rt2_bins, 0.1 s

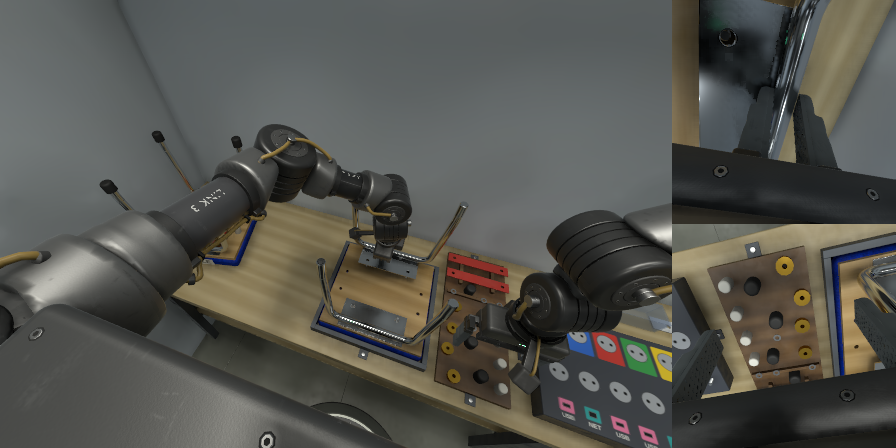R 351 -200 228, 0 0 -100, 0 100 0, 110. L 608 35 95, 35 -1 -94, 94 -1 35, 18. Base. Camera 124 25 753, 61 21 -76, 32 -95 0

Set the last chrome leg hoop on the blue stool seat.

0 128 128 128 128 128 128 0 128 128 123 128 128 128 254 128 128 128
